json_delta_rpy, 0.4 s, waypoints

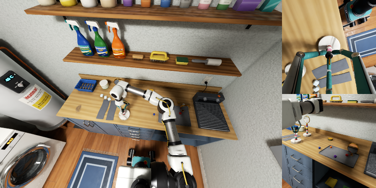R 499 211 128, 0 0 -100, -63 78 0, 20, tips 0 -15 198, 14 9 199, -15 9 199. Camera 107 4 968, 58 4 -82, 7 -100 0

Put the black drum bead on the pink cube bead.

{"arm": {"position": {"x": 0.4, "y": -0.7, "z": -26.4}, "grip": 0.03, "thumb": {"thumb_x": -1.0, "thumb_y": 12.1, "thumb_z": -4.0}, "index": {"index_x": -19.6, "index_y": -10.7, "index_z": -8.0}, "middle": {"middle_x": 21.9, "middle_y": -12.2, "middle_z": -9.0}}}
